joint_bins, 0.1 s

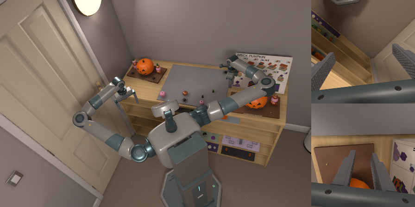R joints 59 112 -63 110 -80 85 -29, 302 -679 145, 0 0 -100, 50 -87 0, 34. L joints 113 34 -87 111 -67 97 -100, 507 127 293, 0 0 -100, 0 100 0, 128. Torso joints 675. Base. Camera -650 233 1581, 62 -17 -76, -47 -86 -20

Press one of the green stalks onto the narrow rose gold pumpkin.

125 118 130 129 123 128 136 68 128 128 128 128 128 128 128 255 128 128 128 128
